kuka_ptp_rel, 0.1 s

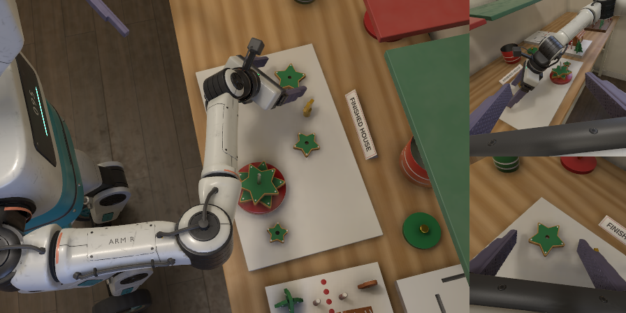R joints 88 16 -100 87 -129 51 59, 628 43 925, 61 32 -72, 46 -89 0, 106. L joints 27 48 13 135 -79 82 -5, 388 152 1158, 42 -81 -40, -88 -47 4, 128. Torso joints 360. Base. Camera 370 -495 1964, 8 35 -93, 94 -33 -4

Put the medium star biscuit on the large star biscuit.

R: PTP_REL {A1 -0.57, A2 -0.52, A3 -0.12, A4 -1.27, A5 -0.06, A6 -0.60, A7 -0.46}
R: GRIP(87.6)
L: PTP_REL {A1 -0.01, A2 -0.01, A3 0.00, A4 -0.05, A5 0.00, A6 0.01, A7 -0.04}
